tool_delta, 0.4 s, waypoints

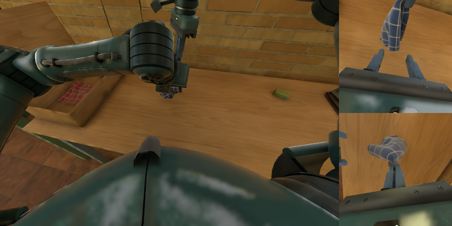R 35 200 442, -8 100 4, -31 -7 95, 3. L 3 231 310, 14 73 67, 98 0 -20, 55. Base. Head -8 52. Camera 494, 0 79 61, 100 0 0

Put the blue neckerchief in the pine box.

R500500500500500500502 L500504561531512499500 B500500500
